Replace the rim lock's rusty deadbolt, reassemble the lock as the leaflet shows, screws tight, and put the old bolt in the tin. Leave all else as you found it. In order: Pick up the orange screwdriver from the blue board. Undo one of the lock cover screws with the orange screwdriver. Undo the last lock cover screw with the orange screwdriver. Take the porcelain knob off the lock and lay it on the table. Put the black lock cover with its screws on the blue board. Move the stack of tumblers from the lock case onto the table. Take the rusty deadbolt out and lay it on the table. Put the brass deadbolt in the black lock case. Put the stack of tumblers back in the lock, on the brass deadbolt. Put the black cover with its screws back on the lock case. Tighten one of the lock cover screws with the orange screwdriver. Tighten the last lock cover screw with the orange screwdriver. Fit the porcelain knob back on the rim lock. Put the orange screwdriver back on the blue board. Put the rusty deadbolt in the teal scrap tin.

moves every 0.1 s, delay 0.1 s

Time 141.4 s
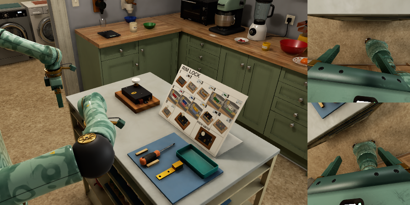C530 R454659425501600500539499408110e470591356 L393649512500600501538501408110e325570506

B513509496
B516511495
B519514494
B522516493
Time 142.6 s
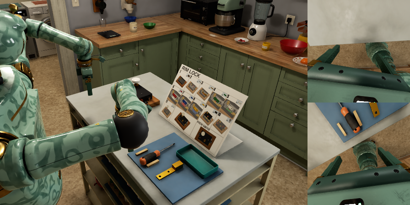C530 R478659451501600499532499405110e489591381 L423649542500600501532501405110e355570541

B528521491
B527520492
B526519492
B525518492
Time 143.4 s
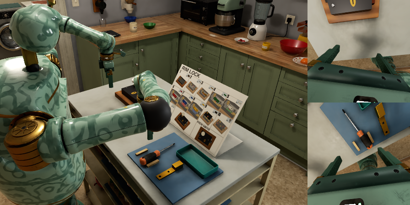C530 R495659468500600499528499404110e502591398 L444649561500600501528501404110e376570563

B511508496
B508505497
B505503499
hold
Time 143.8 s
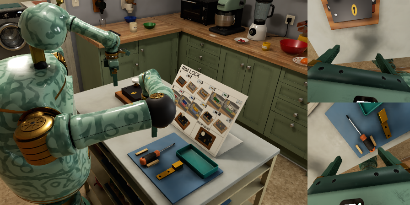C530 R499659470500600499527499404110e505591400 L448649565500600501527501404110e380570567

hold
hold
hold
hold
R502506499500497500500
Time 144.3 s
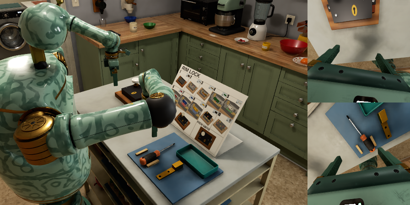C530 R499659470501600499527499404110e505591400 L448649565500600501527501404110e380570567

R505514497500492501460
R510525495499486502460
R514535494499481502460
R513538494499479503465
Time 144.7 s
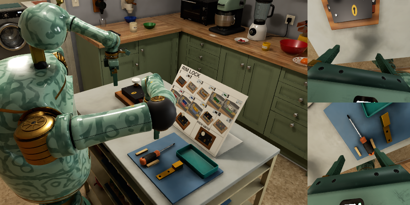C530 R502668469498600498542499409065e506596400 L448649565500600501527501404110e380570567

R510533495499480503500
R505523497500485502500
R501515498500490501500
R499507499500495500500
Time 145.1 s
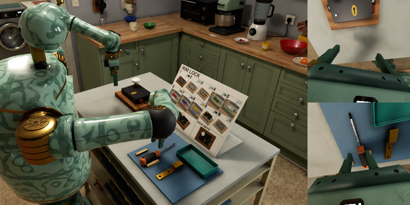C530 R505681467495600496565500424039e505602401 L448649565500600501527501404110e380570567

hold
R500499500
hold
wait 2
R502501498
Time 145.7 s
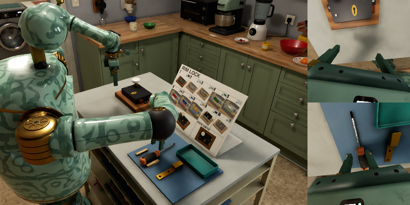C530 R505682467495600496567500425039e505603401 L448649565500600501527501404110e380570567

R504505496500499499500
R502512496
R500517498
R499518499
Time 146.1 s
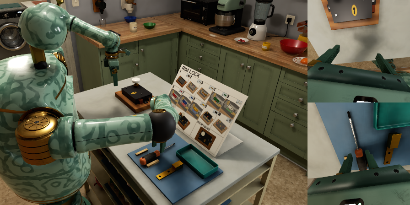C530 R506687466496600496567500426039e505605401 L448649565500600501527501404110e380570567

R499516499
R499513500
R499511500
hold
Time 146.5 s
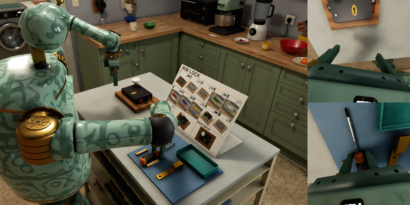C530 R506693466496600496567500426039e505609402 L448649565500600501527501404110e380570567

hold
R500500499501500500461
hold
hold
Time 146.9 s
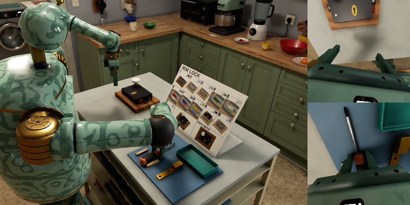C530 R506693466496600497567500426027e505610401 L448649565500600501527501404110e380570567

hold
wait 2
R499496500 L503497496499506499500
R499491500 L507493490498514498460
R500485500 L512488483498524497460
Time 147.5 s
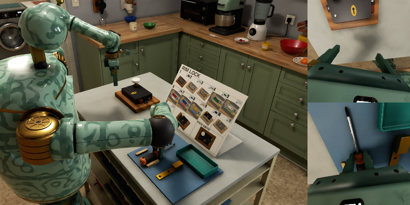C530 R506692466496600496567500426026e505608401 L449648563501600500520500402110e380571567

R500482500500501501500 L516484477497533496460
R499479502502505502500 L518481475497539495468
R497476506504510504500 L519479474497541493500
R495472514508519509500 L520478473497541492500
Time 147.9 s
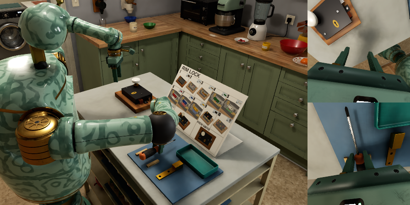C530 R506684466494600499563503422026e506604399 L457641554506600494469496405048e383577570

R492470522511526514500 L520478473498541491500
R491470526512529517500 L520478473499541491500
R491471529511531520500e500518492 L520478473499540490500
R491472531509531523500 L520478473499540489500
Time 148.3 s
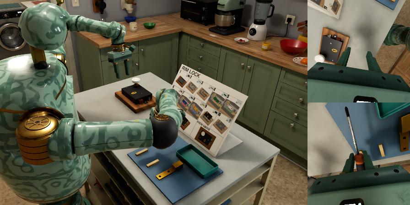C530 R502671477476595520525526407026e507608395 L466631542512598486419502442048e391574570

R490473533508529524500 L520478474500540488500
R489473534507528526500 L520478473501540487500
R489473533506527528500 L521479472501540486500
R490473532504525529500 L522482472502539485500
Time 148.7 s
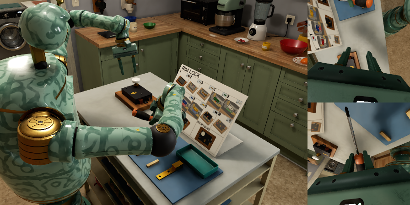C530 R498660491457579544471535411026e505616397 L475622530518596478402519500048e398569568

R491473532503523531500 L522485471503539484500
R492474529502521532500 L521492473503537484500
R493476524502518530500 L518500477503534485500
R495483516501512523500 L512504485503525488500
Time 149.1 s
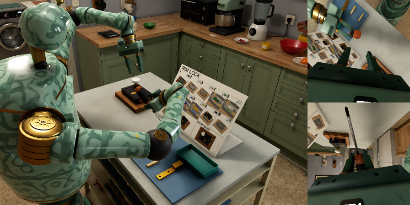C530 R494648504444554563432513428026e502624401 L484617518524592471424537554048e407568567

R497489509501507515500 L506505492502515492500
R498494504500503507500 L502504497500508495500
R498498501500501502500 L500502499
hold
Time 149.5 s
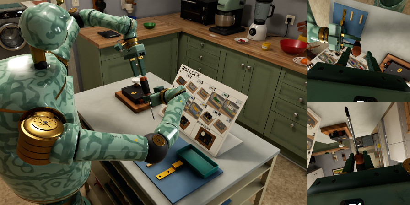C530 R493644508441543569424500435026e501626402 L487619515527591467442542569048e408570568

hold
L504500500
L507503499e508501499
L508510496e511503499
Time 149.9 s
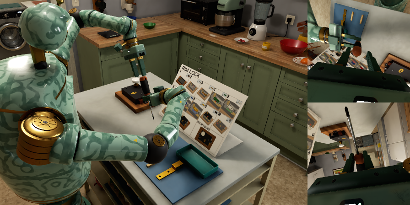C530 R493644508442543569424500435026e501626402 L488619515527590467442543569048e410570568

L507517493
L505519493
L504517493
L503513494
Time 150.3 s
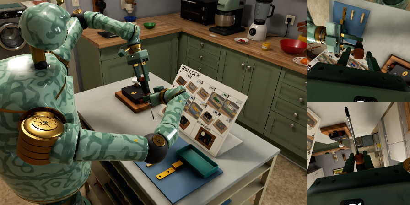C530 R493644508442543569424500435026e501627402 L491627513527591467442542569048e415571567

L503510496
L501506498
hold
hold
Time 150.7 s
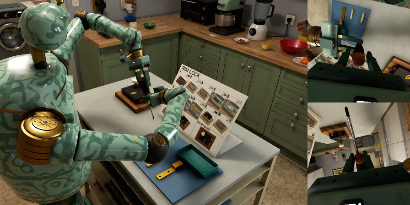C530 R493644508441543569424500435026e501627402 L492631511527591467442543569048e416571567

hold
L500499500500500500460
L500499500500500500460
L500499499500500500460
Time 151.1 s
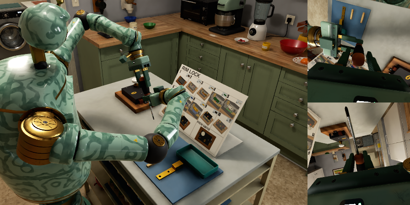C530 R493644508442543569424500435026e501627402 L492630511527590467442543569029e416571567

hold
hold
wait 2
R499500500500500500520
hold
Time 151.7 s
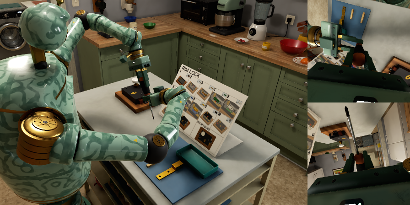C530 R493644508441543569424500435031e501627402 L492630511527591467441542569028e416571567

hold
hold
hold
R500499500
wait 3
R503497495
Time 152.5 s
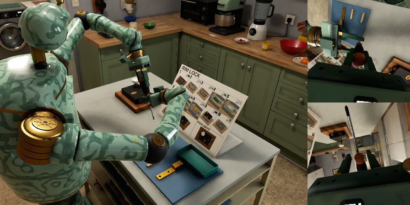C530 R493644508441543569424500435046e501627403 L492630511527591467442543569028e416571567

R507494490
R511491486
R514490483500500499500 L499500501501500500500
R516492480500500494500 L499500507502501500500
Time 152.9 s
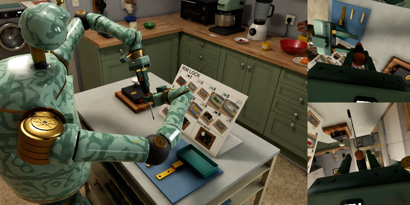C530 R498641502442543569424500435046e502625398 L492631511527591468442542569028e416571567

R519495476501500487524 L498500516503503501500
R523501468501498476500 L496499530505506501500
R527506461499497466500 L495499542508509501500
R529510458497495461500 L494498548509511502500
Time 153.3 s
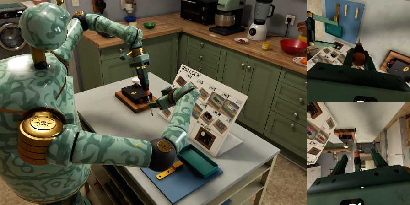C530 R508641489458560568430527434070e506618384 L491631524523593473447536577028e412574569

R530512457495493459500 L494496551509512503500
R530513456492491460500 L495496552509512503500e493507504
R530514455489490460500 L495496553510512503500
R529514456486489462500 L494496553510512503500
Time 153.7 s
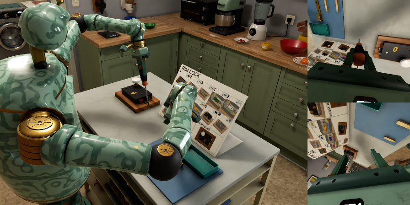C530 R522647470495581558465553423070e507607368 L488629547515597482461522589028e409576570

R530514455483488463500 L494497553509512504500
R530513454480487465500 L494499552508512504500
R529512454477487467500 L495503551508512504500
R527509458475489470500 L495509545508511504500
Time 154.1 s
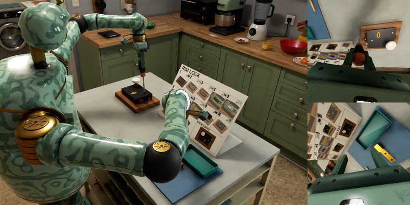C530 R535653450532588537508536407070e505597359 L485629570506599491477510597028e410577571

R524506464475490473500 L496514537508510504500
R517504474480492480500e500487505 L497514523506508504500
R510502484486495488500e501494506 L499511509504506502500
R505501492e501497506 L500506502
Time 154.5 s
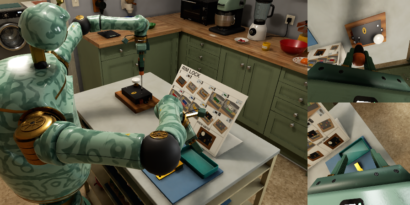C530 R543655438555582517527502404070e505591359 L484635580500600499489501599028e412579571

R501500497498500498500
L499499499500500500500
hold
hold
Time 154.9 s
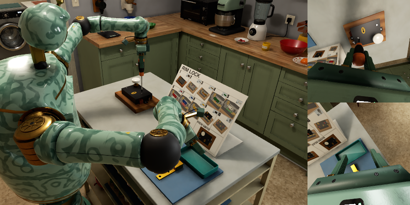C530 R543655437556581516527500404070e505591359 L484636580500600500490500599028e412579571

hold
L499502498
L498505496
L499504496
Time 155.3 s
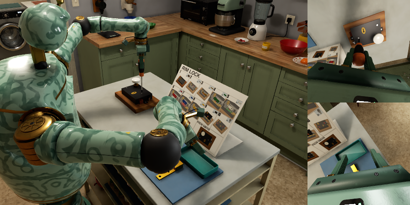C530 R543655437556581516527500404070e505591359 L484637580500600500490500599028e412580571

L500502498
L500504499
L499506500500496500500
L499504500500477500500
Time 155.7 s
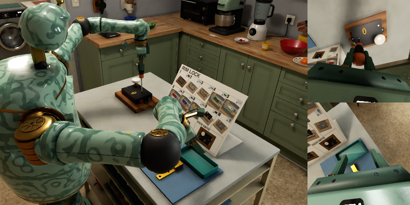C530 R543655437556581516527500404070e505591359 L484638579500600500488500599028e412580571

L500504501500457501500e501498499
L500504501500448501500
L500503502500446501500
L499503501500446501500
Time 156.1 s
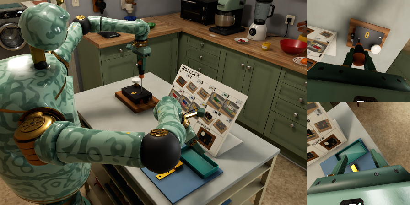C530 R543655437556581516527500404070e505591359 L484638579500600500425500566028e412577570

L499503501500446501500
R500499501 L499503501500446501500
L499503502500446501500
L498503501500446501500e502491496
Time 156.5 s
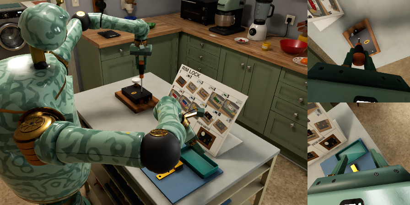C530 R543655437556581516527500404070e505590359 L484638580500600500400500492028e413572568

L498504501500445501500
L498504501500445501500
L498504501500446501500
L498504501499446501500
